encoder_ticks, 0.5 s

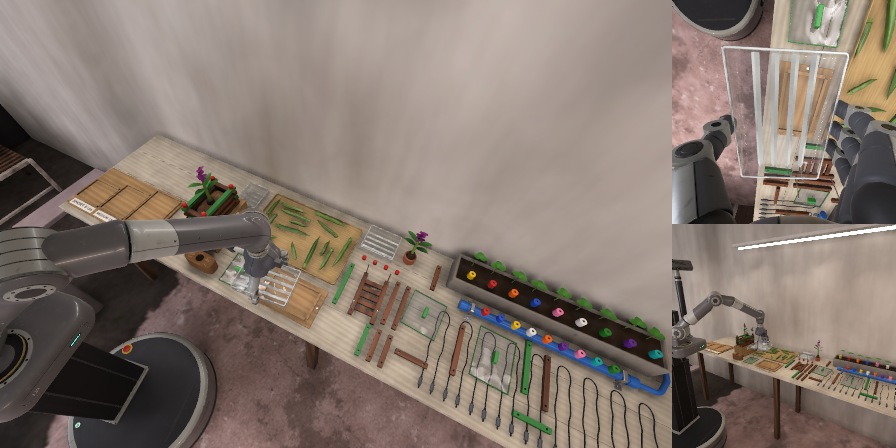R joints -28 44 19 78 -35 70 -55, 556 418 235, 0 0 -100, 8 100 0, 125, tips 0 -77 177, 30 71 178, 0 71 178, -30 71 178. Torso joints 836. Base. Camera 829 48 1139, -10 58 -81, 96 26 6
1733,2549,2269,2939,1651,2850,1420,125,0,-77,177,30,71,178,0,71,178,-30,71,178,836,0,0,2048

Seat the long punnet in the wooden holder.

1733,2551,2269,2937,1651,2851,1419,110,0,-70,178,30,66,179,0,66,179,-30,66,179,836,-86,0,2049
